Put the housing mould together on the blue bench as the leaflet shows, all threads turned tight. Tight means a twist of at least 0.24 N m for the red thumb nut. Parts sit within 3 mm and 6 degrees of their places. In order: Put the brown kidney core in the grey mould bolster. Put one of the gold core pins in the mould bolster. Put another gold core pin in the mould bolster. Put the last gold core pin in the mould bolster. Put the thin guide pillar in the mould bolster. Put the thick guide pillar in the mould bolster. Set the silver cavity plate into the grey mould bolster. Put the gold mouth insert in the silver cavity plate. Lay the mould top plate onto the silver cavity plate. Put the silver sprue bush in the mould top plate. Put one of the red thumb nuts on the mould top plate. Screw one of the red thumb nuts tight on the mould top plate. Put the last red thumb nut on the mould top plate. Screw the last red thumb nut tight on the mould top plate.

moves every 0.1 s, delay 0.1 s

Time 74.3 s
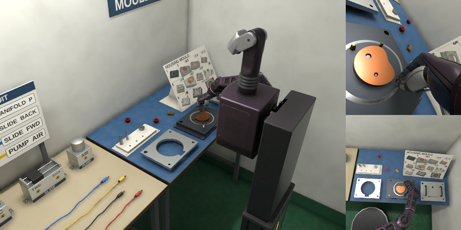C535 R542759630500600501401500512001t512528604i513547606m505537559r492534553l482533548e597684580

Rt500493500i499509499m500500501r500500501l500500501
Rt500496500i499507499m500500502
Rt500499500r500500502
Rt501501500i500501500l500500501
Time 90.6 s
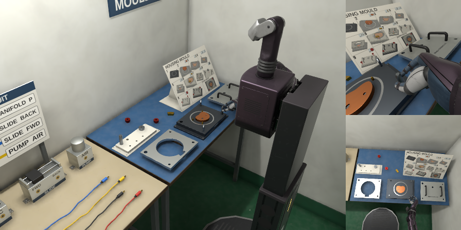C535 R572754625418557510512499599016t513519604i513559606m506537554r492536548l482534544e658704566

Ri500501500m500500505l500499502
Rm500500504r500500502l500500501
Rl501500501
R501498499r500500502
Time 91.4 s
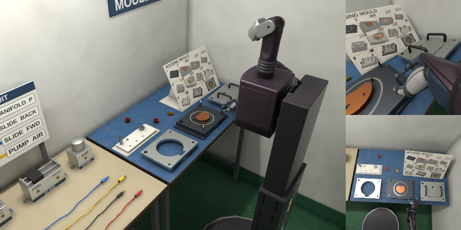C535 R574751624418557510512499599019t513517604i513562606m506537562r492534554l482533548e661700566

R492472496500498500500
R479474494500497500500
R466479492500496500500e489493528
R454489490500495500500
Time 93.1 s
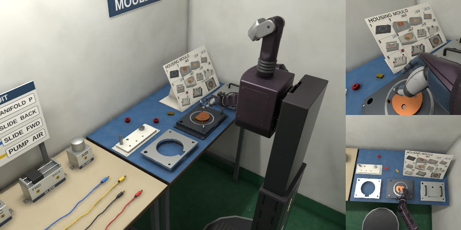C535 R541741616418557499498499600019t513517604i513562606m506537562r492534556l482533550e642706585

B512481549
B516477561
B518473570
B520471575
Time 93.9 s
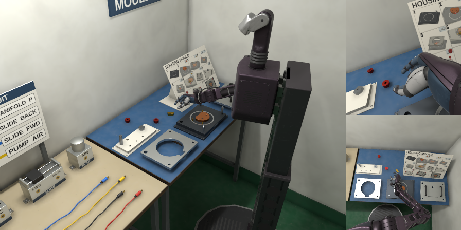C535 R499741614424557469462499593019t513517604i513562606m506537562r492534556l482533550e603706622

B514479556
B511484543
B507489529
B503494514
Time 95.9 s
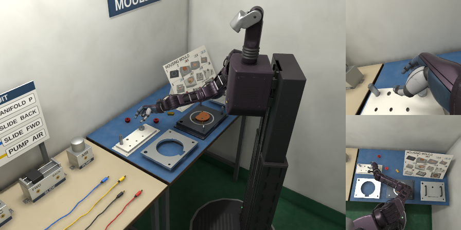C535 R449741579436557448437500577019t513517604i513562606m506537562r492534556l482533550e550718612

R469514470500495499500
R479514479500496500500
R488512487
R495507494
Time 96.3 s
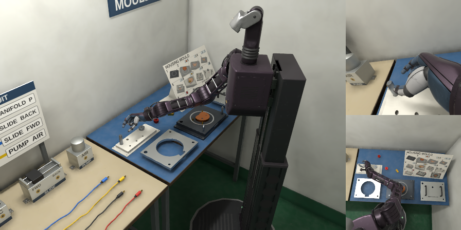C535 R438747568440557444432500573019t513517604i513562606m506537562r492534556l482533550e541719603

R499502498500500500500
hold
hold
R499502497
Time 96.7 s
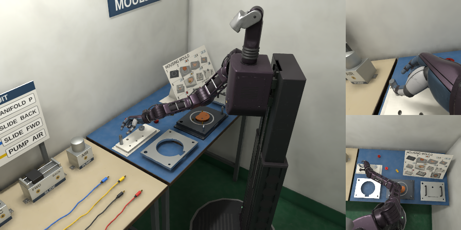C535 R437748567440557444432500573019t513517604i513562606m506537562r492534556l482533550e541719602

R497505495
R495509492
R493511491
R492511491
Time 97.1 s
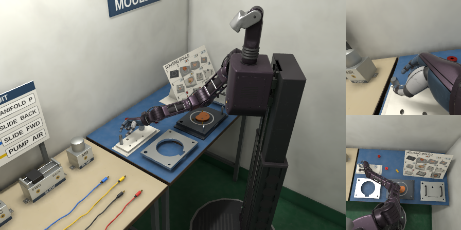C535 R435751564440557444432500573019t513517604i513562606m506537562r492534556l482533550e539720598

R493509493
R495507494501500500500
R498504496
R499502497
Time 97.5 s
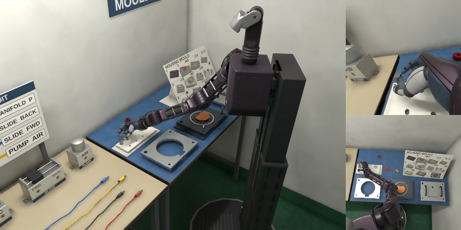C535 R432755562440558444432500573019t513517604i513562606m506537562r492534556l482533550e537720594

hold
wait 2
R501499499t500505500i500494499
hold
R501499499i500495500
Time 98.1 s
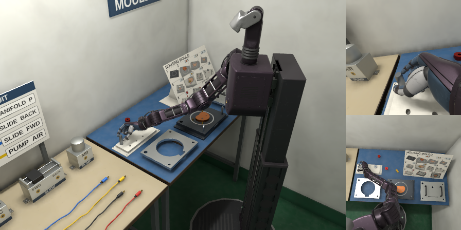C535 R432755562440558444432500573016t513519604i513559605m506537562r492534556l482533550e537720594

Rt500504500i500496500
Ri500496500
Rt500504500i500495500
Rt499504500i500496500
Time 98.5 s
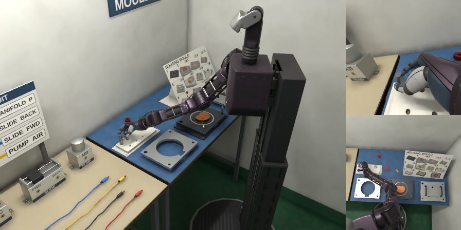C535 R432755562440558444432500573009t513524604i513554605m506537562r492534556l482533550e537720594

hold
Rt500502499i500497499
Rt501506498i501492498m500500499r500500498l500500499
Rt501508497i502491497m500500497l501500498
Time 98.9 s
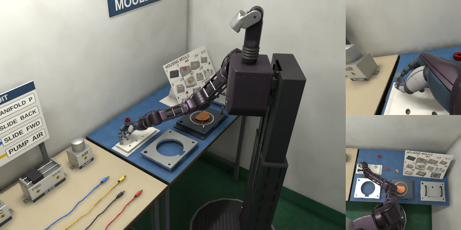C535 R432755562440558444432500573007t513525604i513552605m506537562r492534555l482533550e537720594

Rt501509498i502491497r500500497
R501499499m500500497l501500498
R501497499m500500497r500500498l500500498
R501494499r500500498l500500498
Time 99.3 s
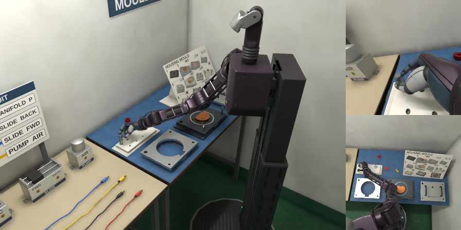C535 R433754562440558444432500573006t513526604i514551605m506537558r492534552l483533547e537720594

R501490499
R504487501m500500497r500500498l500500498e501497511
R509484504
R518482509500501500500r500500498l500501498
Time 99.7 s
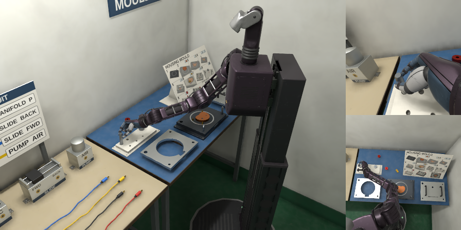C535 R434750563440558445432500573006t513526604i514551605m506537555r492534550l482533545e538719598

R528482514500502500500m500501498r500500498
R537483519500503500500
R543486522500503500500e537501531
R546490524500503501500t502509498i500492498r500501499l500501499e541498532
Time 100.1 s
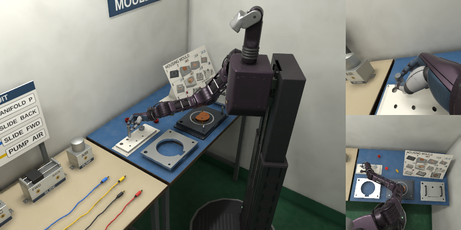C535 R448743571438558447435500576006t513526604i514551605m506538553r492534548l482534544e550720608

R548492526500503501500
R548494526500503500500
R548496526
R548498526500502500500r499501499
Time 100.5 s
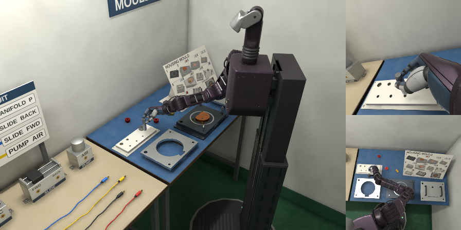C535 R467741582436558449437500578006t513526604i513552606m506538553r492535548l482535543e568717620

R548499526500503501500e547481524
R548500526500504501500
R547501526500503500500
R547502526500503500500
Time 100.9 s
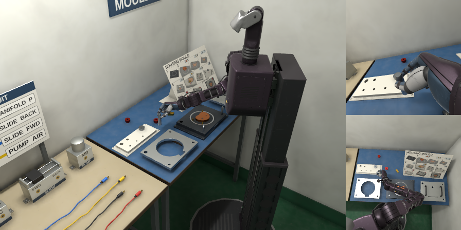C535 R487741593434558452441500581006t513526604i513552606m506538553r491536547l482535543e587709628

R547504526500503500500e547471510
R545506524500503500500e545472505
R541507522500503500500e541477498
R532508518e534484494
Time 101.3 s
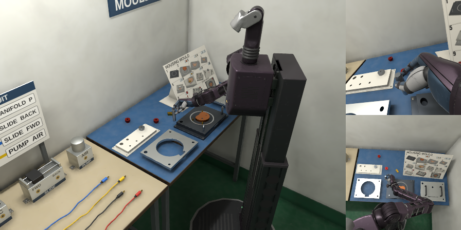C535 R505743603432558454444500583006t513526604i513552606m506538553r491536547l482535543e605698631

R523507513500502500500e525490493
R513504507
hold
hold
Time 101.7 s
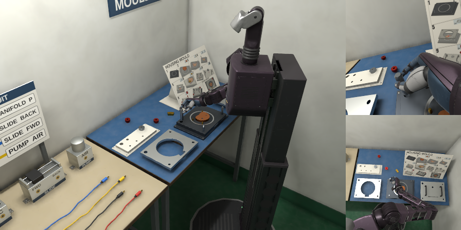C535 R512745607431558455445500584006t513526604i513552606m506538553r491536547l482535543e612695629

hold
hold
R499500499
R498500499
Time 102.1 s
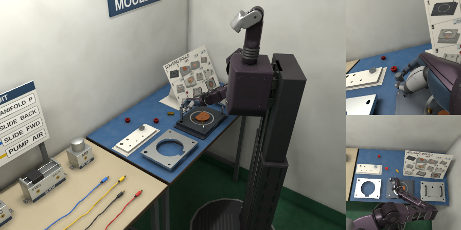C535 R512745607431557455445500584006t513526604i513552606m506538553r491536547l482535543e612695629

hold
hold
R499500499
hold
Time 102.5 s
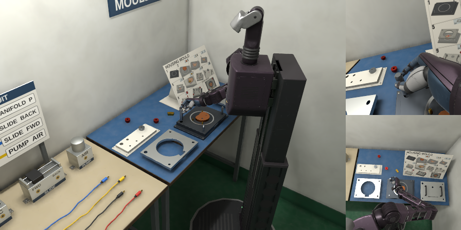C535 R512745607431557455445500584006t513526604i513552606m506538553r491536547l482535543e612696629

hold
R499500499
R499501499
R500503499500500501500
R500504499
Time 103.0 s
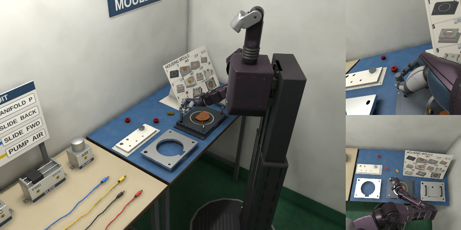C535 R511745607431557455445500584006t513526604i513552606m506538553r491536547l482535543e612696628

R500505499501500501500
R499504500501500501500e504507491
R499504500e505507490
R499504499e504506491
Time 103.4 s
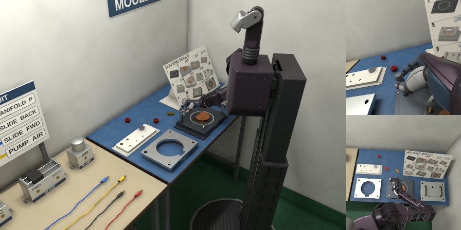C535 R511747607430557456445498584006t513526604i513552606m506538553r491536547l482535543e614699624

R500504499
R500503499
R500503499
R499502499
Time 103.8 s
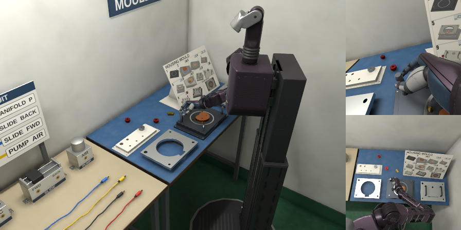C535 R512749607430556456445498584006t513526604i513552606m506538553r491536547l482535543e615701622

R499502499
hold
hold
hold
R499502499
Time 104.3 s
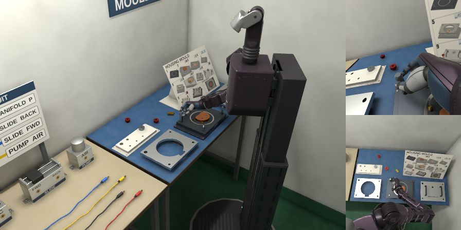C535 R511750607430557456445498584006t513526604i513552606m506538553r491536547l482535543e614701622

R499504499
R500507499
R500509499
R499508499
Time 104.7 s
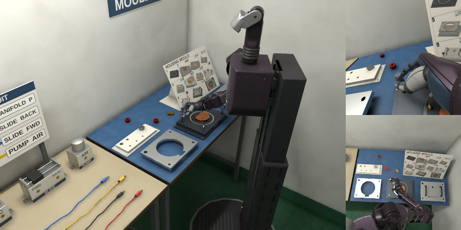C535 R512752607430556456445498584006t513526604i513552606m506538553r491536547l482535543e615703620

R499505500
hold
R500502499
hold
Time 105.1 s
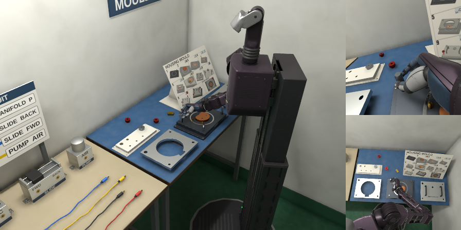C535 R512753607430556456445498584006t514526605i513552606m506538553r491536547l482535543e615704619

hold
Rt499506498i501493498
Rt500502499i501498499
Rt500499500i500501500
Rt500497500i499503500
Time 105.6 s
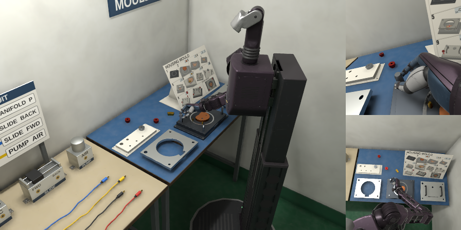C535 R512754607430556456445498584007t514525604i513553605m506538553r491536547l482535543e615704619

Rt500495500i499505500
Rt499491500i500510500m500499504r500500503l500499503
Rt499494500i500507500r500499503
Rm500499506r500498506l501498505
